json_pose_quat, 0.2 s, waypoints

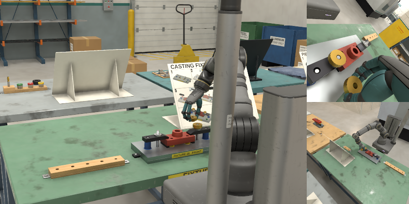R 474 -102 96, 0 0 -100, -19 98 0, 28, tips 13 19 104, 20 60 105, 5 60 105. Base. Camera -764 694 578, 86 -43 -28, -44 -90 2
{"arm": {"position": [0.474, -0.102, 0.096], "rotation": [0.002, -0.095, 0.996, -0.002], "gripper": 0.028, "thumb": [0.013, 0.019, 0.104], "index": [0.020, 0.060, 0.105], "middle": [0.005, 0.060, 0.105]}, "base": [0.000, 0.000, 0.000]}

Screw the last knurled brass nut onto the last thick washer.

{"arm": {"position": [0.450, -0.014, 0.118], "rotation": [0.000, -0.509, 0.861, -0.001], "gripper": 0.014, "thumb": [0.015, 0.038, 0.099], "index": [0.019, 0.050, 0.103], "middle": [0.005, 0.050, 0.102]}}
